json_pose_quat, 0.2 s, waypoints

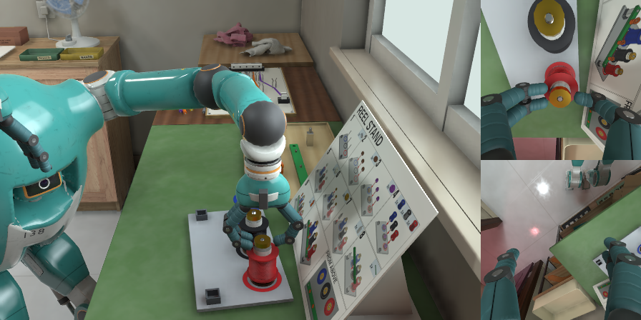R 379 -223 280, 0 0 -100, 0 100 0, 126, tips 0 -75 146, 12 74 147, -12 74 147. L 648 70 87, 1 0 -100, 85 52 1, 35, tips 0 27 130, 12 -26 131, -12 -26 131. Base. Camera 1009 -551 628, -49 74 -46, 84 54 -2
{"right": {"position": [0.379, -0.223, 0.280], "rotation": [0.001, 0.000, 1.000, 0.000], "gripper": 0.126, "thumb": [0.000, -0.075, 0.146], "index": [0.012, 0.074, 0.147], "middle": [-0.012, 0.074, 0.147]}, "left": {"position": [0.648, 0.070, 0.087], "rotation": [0.002, 0.488, 0.873, 0.003], "gripper": 0.035, "thumb": [0.000, 0.027, 0.130], "index": [0.012, -0.026, 0.131], "middle": [-0.012, -0.026, 0.131]}, "base": [0.000, 0.000, 0.000]}

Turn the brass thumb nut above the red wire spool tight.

{"left": {"rotation": [0.001, 0.277, 0.961, 0.003]}}
